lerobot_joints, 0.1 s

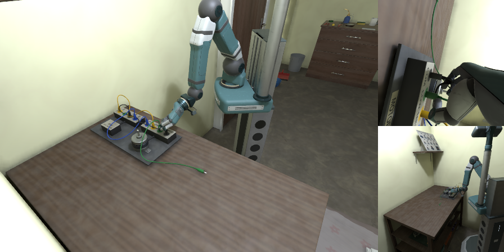R joints -39 28 144 -61 -63, 451 291 78, 84 0 -54, 8 99 12, 15, tips 17 27 106, 17 69 108, 6 43 75. Torso joints 622. Base. Camera 327 1087 667, -2 -80 -60, -100 3 -2
{"j1.pos": -39.4, "j2.pos": 28.3, "j3.pos": 143.9, "j4.pos": -61.4, "j5.pos": -63.3, "grip.pos": 15, "thumb_x.pos": 17.2, "thumb_y.pos": 26.8, "thumb_z.pos": 106.5, "index_x.pos": 16.9, "index_y.pos": 69.1, "index_z.pos": 107.8, "middle_x.pos": 6.1, "middle_y.pos": 43.5, "middle_z.pos": 74.7, "t1.pos": 621.7, "forward.pos": 0.0, "left.pos": 0.0, "turn_left.pos": 0.0}

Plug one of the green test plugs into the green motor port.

{"j1.pos": -41.0, "j2.pos": 22.4, "j3.pos": 145.4, "j4.pos": -56.5, "j5.pos": -61.8, "grip.pos": 14, "thumb_x.pos": 17.1, "thumb_y.pos": 26.8, "thumb_z.pos": 106.5, "index_x.pos": 16.9, "index_y.pos": 67.1, "index_z.pos": 107.8, "middle_x.pos": 5.9, "middle_y.pos": 43.1, "middle_z.pos": 74.3, "t1.pos": 621.8, "forward.pos": 0.1, "left.pos": 0.0, "turn_left.pos": 0.0}
